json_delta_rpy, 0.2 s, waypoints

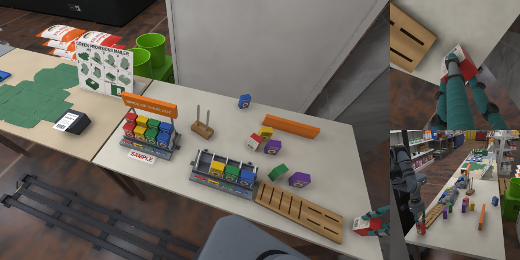R 428 -302 89, 0 0 -100, 100 -8 0, 42. Base. Camera 3 207 816, 50 31 -81, 52 -85 0

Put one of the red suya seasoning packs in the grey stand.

{"arm": {"position": {"x": -5.1, "y": 27.4, "z": 23.0}, "rotation": {"roll": -0.4, "pitch": -0.3, "yaw": -3.0}, "grip": 0.30}}
